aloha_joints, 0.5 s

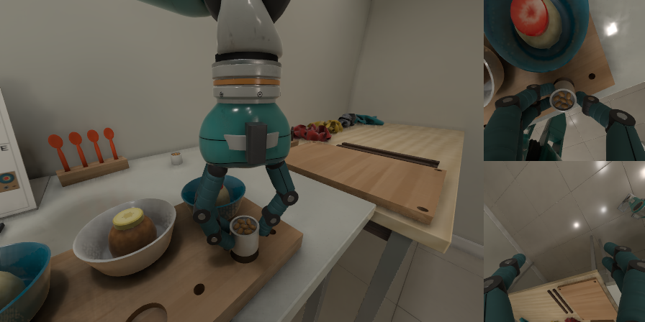R joints 62 135 -38 114 -62 89 70, 271 -503 347, 20 -17 -97, -47 85 -25, 112, tips 0 -65 145, 12 64 147, -12 63 147. L joints 100 50 -92 119 -87 71 29, 354 81 65, -1 -1 -100, 51 -86 0, 28, tips 0 23 145, 12 -22 146, -12 -23 146. Torso joints 486. Base. Head 19 22. Camera 196 31 221, 88 31 -37, 33 -94 0
[1.739, 0.867, -1.608, 2.075, -1.523, 1.239, 0.500, 0.22, 0.000, 0.023, 0.145, 0.012, -0.022, 0.146, -0.012, -0.023, 0.146, 1.084, 2.358, -0.662, 1.988, -1.078, 1.559, 1.226, 0.89, 0.000, -0.065, 0.145, 0.012, 0.064, 0.147, -0.012, 0.063, 0.147, 0.486, 0.000, 0.000, 0.000, 0.336, 0.384]

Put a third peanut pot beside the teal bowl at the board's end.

[1.722, 0.862, -1.616, 2.066, -1.541, 1.229, 0.496, 0.10, 0.000, 0.015, 0.143, 0.012, -0.016, 0.144, -0.012, -0.017, 0.145, 1.083, 2.356, -0.663, 1.988, -1.079, 1.559, 1.226, 0.89, 0.000, -0.065, 0.145, 0.012, 0.064, 0.147, -0.012, 0.064, 0.147, 0.486, 0.000, 0.000, 0.000, 0.335, 0.384]
